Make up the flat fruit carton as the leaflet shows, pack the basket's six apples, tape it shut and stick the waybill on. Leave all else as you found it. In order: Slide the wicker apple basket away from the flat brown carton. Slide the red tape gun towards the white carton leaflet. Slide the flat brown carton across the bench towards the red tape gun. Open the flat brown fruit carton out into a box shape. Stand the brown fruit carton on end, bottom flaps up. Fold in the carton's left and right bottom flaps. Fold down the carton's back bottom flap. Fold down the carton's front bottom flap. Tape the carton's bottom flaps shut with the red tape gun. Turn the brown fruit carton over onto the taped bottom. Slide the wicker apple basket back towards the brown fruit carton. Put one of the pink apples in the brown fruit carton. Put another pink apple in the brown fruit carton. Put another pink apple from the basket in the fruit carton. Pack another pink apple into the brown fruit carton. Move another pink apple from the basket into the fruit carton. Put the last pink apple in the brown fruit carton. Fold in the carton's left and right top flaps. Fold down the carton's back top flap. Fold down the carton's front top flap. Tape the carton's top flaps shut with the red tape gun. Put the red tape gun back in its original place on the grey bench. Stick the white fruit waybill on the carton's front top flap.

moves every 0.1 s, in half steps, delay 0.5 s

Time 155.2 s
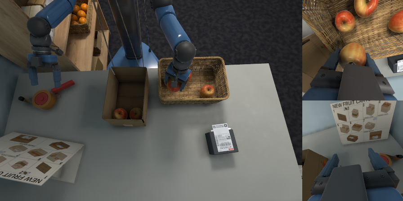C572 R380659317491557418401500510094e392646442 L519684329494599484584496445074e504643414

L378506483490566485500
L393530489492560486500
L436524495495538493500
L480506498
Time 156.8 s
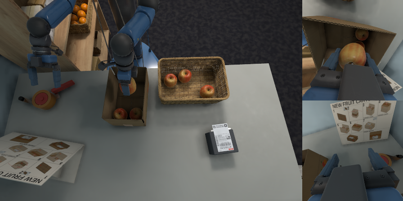C572 R380659317491557418401500510094e392646442 L467675322496597476495476403074e491642409

L504578509504500498500
L502562501
L500546500500500500507
L500524500
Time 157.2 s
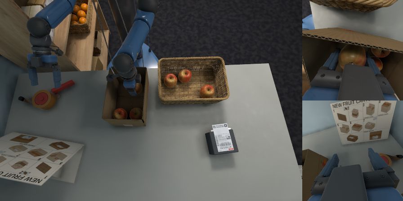C572 R380659317491557419401500510094e392646442 L473700333511599503496503400074e490641407

hold
hold
hold
hold
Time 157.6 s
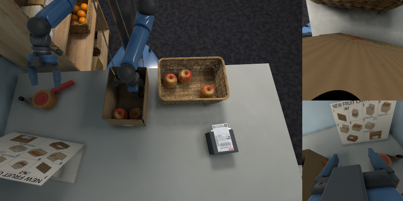C572 R380659317491557418401500510094e392646442 L475717335513599507496507400074e489640405

L501464498
L499426495497500501500
L491402483493502505500
L484392475486502508504
L476388461477502512500
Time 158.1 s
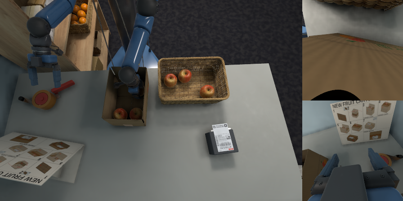C572 R380659317491557418401500510094e392646442 L474719335513599507496507400081e489640405

L477390457469502517500
L499394474470498515500
L532404497477494512500
L567422520483488509500
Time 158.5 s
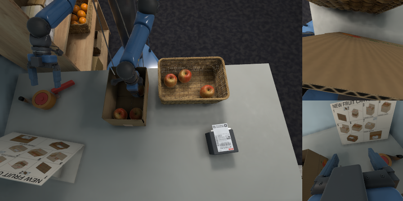C572 R380659317491557418401500510094e392646442 L474705333511599504495504400081e490641407

L592446537490482506500
L603478545495476504500
L609508547499470502500
L605538546506466501500
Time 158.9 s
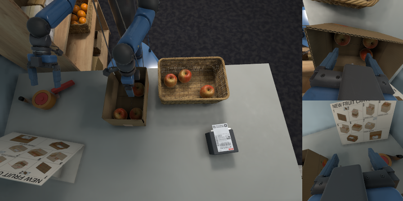C572 R380659317491557418401500510094e392646442 L471681325500599484496484401085e491642410

L595560548512464503500
L586576547516464505500
L577584547518464506500
L567594541518468506500
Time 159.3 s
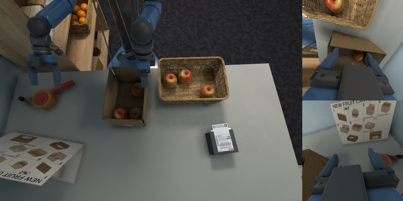C572 R380659317491557418401500510094e392646442 L489669332498597474510475404085e497644420

L552594534516474505500
L527558520511486502500
L508518507503496499500
hold
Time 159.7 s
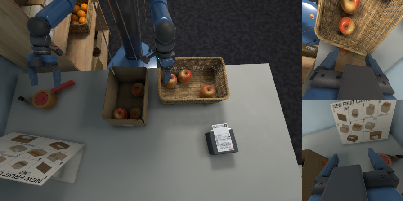C572 R380659317491557418401500510094e392646442 L510680342501598482535483408085e500646429

hold
hold
hold
L499528495502500504500
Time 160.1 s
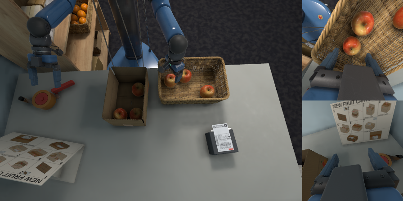C572 R380659317491557418401500510094e392646442 L521698349500600493552494415085e500646431

L496558491502498508500
L497566494
L501560498501498503497
L503552499500500500500
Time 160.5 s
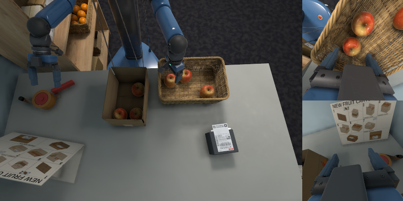C572 R380659317491557418401500510094e392646442 L521698350500600493552494415085e500646431

L500540500
L499522502
L500506500500500500497
hold
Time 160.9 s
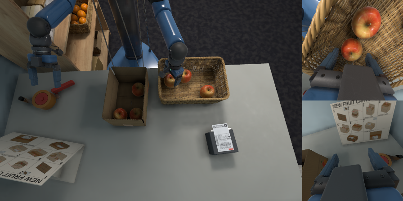C572 R380659317491557418401500510094e392646442 L520708348496600494553497415085e501646429

L500498500500500500497
hold
L500500500500500500497
hold
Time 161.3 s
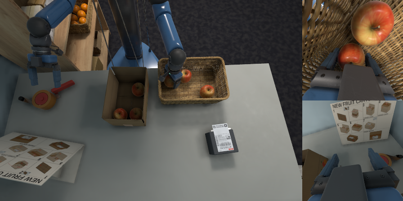C572 R380659317491557418401500510094e392646442 L520717348496600494553497415079e501646427

L500500500500500500497
hold
L500500500500500500497
hold
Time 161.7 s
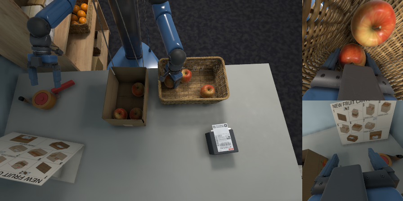C572 R380659317491557418401500510094e392646442 L520717348496600494553497415075e501646427

hold
L500456500
L500410500
L492382493497498501500
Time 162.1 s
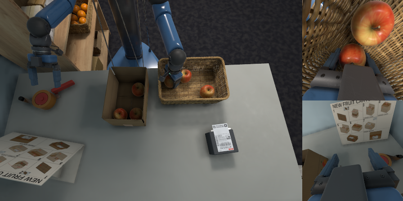C572 R380659317491557418401500510094e392646442 L520717348496600494553497415074e501646427

L480374486494496503500
L458378473488492505500
L432390461482488508500
L414402457481488510500
L402414458483488509500
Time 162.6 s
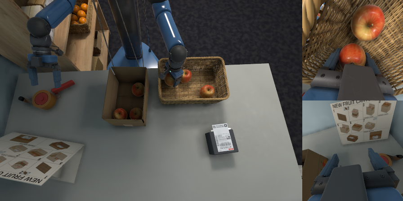C572 R380659317491557418401500510094e392646442 L521708348496600494553497415074e501646428

L390432458489490507500
L383450455492494507500
L377472452
L377492450498498503500
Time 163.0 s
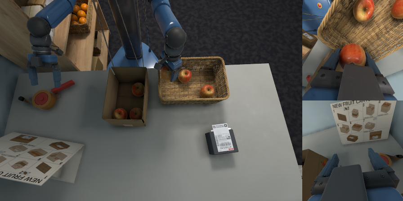C572 R380659317491557418401500510094e392646442 L511682342494599484559491420074e501646427

L382516448501500503500
L395534454502502504500
L437526473
L479506492
